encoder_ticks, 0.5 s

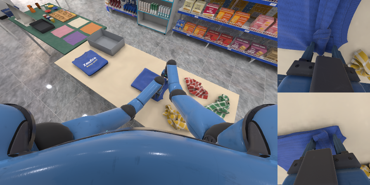R joints 5 38 50 0 -88 30, 647 -262 33, 0 0 -100, -56 -83 0, 60. L joints -42 31 62 0 -93 8, 481 -147 35, 0 0 -100, -56 -83 0, 60. Torso joints 704. Base. Head 0 62. Camera 95 0 810, 47 0 -88, 0 -100 0
2101,2483,2613,2050,1047,2384,60,1567,2405,2752,2046,989,2141,60,704,0,0,2048,2049,2754

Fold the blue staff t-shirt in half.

2088,2503,2571,2050,1068,2398,60,1583,2401,2753,2046,993,2125,60,704,0,0,2048,2050,2754
